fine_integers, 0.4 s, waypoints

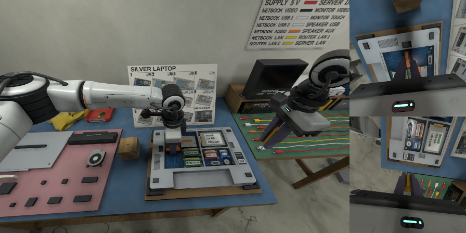R 398 -316 963, 0 0 -100, 100 6 0, 17. L 431 7 866, 0 0 -100, 100 6 0, 13. Base. Head 0 45. Camera 151 0 1334, 71 0 -71, 0 -100 0
39811,-31572,96346,-21535,-22855,-36,1695,43103,674,86631,-21586,-22813,-23,1314,0,0,0,-13,7850

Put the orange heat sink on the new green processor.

39806,-31568,96364,-21537,-22855,-36,0,43052,495,86619,-21589,-22820,-21,23,0,-4,-4,-23,7848
